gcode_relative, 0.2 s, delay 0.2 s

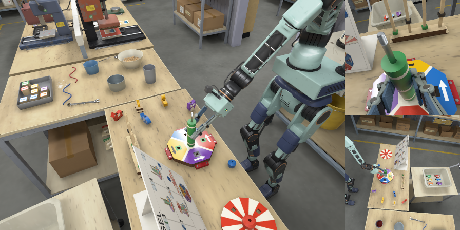R 647 99 100, 76 10 -64, 14 -99 1, 32. Base. Camera 915 628 743, -24 -69 -68, -93 36 -3

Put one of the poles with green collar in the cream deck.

G91 G1 X0.1 Y-0.5 Z0.2 A0.0 B0.0 C0.0 S50.2
